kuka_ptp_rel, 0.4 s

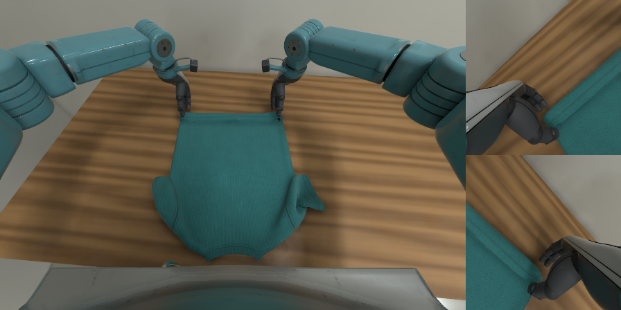R joints 98 21 -97 62 83 -72 43, 622 -149 39, -42 0 -91, 91 0 -42, 47, tips 15 15 124, 21 78 125, 4 77 125. L joints 98 24 -97 63 83 -72 42, 620 165 39, -42 0 -91, -91 0 42, 47, tips 16 -16 124, 21 -78 126, 4 -78 125. Torso joints 225. Base. Head 0 58. Camera 172 0 464, 53 0 -85, 0 -100 0

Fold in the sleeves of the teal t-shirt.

R: PTP_REL {A1 0.32, A2 1.57, A3 -0.46, A4 4.16, A5 -2.27, A6 1.51, A7 3.22}
L: PTP_REL {A1 0.33, A2 1.75, A3 -0.46, A4 4.27, A5 -2.29, A6 1.58, A7 3.18}
